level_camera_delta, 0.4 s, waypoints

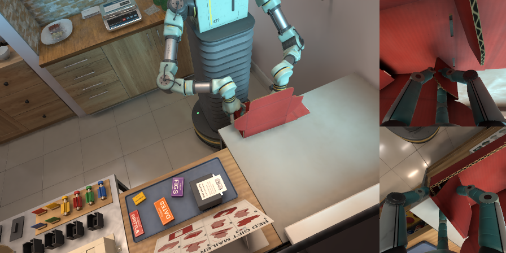R 92 976 703, 18 98 -4, 75 -16 -64, 58, tips 0 -37 146, 34 19 145, -29 17 145. L 308 982 698, -1 94 -33, 78 22 59, 0, tips 0 6 143, 4 -7 146, -5 -6 145. Base. Camera 1802, -13 82 56, 99 16 0

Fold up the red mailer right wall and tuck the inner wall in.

R499519499474503509489t500505500i493498500m504497500 L500516503502500500532t500479486i472521472m529520473 B499500500
